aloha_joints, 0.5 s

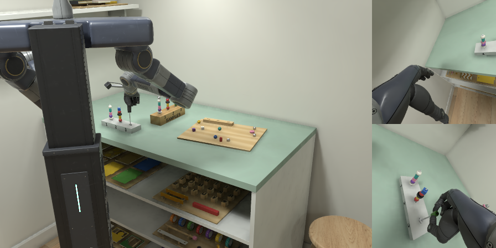R joints 50 51 -88 95 24 -67 47, 547 -179 98, 3 0 -100, 100 -1 3, 2, tips 18 34 106, 19 57 108, 7 45 65, -10 41 58, -22 41 53. L joints -44 41 52 112 -24 -98 -24, 495 182 218, 0 0 -100, -100 0 0, 96, tips 15 12 123, 21 -106 124, 4 -106 125, -13 -107 122, -28 -104 102. Torso joints 633. Base. Camera -1185 -183 683, 92 -15 -36, -17 -99 -2
[-0.761, 0.712, 0.911, 1.961, -0.424, -1.715, -0.422, 1.00, 0.015, 0.012, 0.123, 0.021, -0.106, 0.124, 0.004, -0.106, 0.125, -0.013, -0.107, 0.122, -0.028, -0.104, 0.102, 0.874, 0.897, -1.530, 1.654, 0.415, -1.170, 0.829, 0.02, 0.018, 0.034, 0.106, 0.019, 0.057, 0.108, 0.007, 0.045, 0.065, -0.010, 0.041, 0.058, -0.022, 0.041, 0.053, 0.633, 0.000, 0.000, 0.000]

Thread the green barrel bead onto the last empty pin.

[-0.764, 0.707, 0.914, 1.961, -0.420, -1.710, -0.420, 1.00, 0.015, 0.012, 0.123, 0.021, -0.106, 0.124, 0.004, -0.106, 0.125, -0.013, -0.107, 0.122, -0.028, -0.104, 0.102, 0.890, 0.812, -1.610, 1.540, 0.317, -1.028, 0.851, 0.00, 0.020, 0.038, 0.105, 0.018, 0.054, 0.106, 0.007, 0.045, 0.065, -0.011, 0.042, 0.057, -0.021, 0.040, 0.053, 0.634, 0.000, 0.000, 0.000]
